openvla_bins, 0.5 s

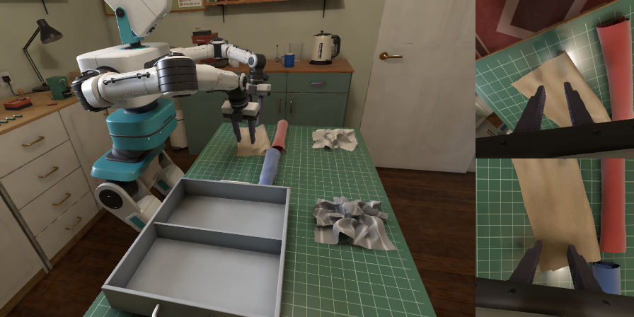R 33 -77 1047, 16 69 70, 93 14 -35, 48. L 73 -173 1204, -4 95 31, 90 17 -40, 36. Base. Camera 508, -5 -86 -50

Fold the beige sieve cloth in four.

112 109 153 136 222 183 95 154 137 96 144 226 178 72 128 128 128
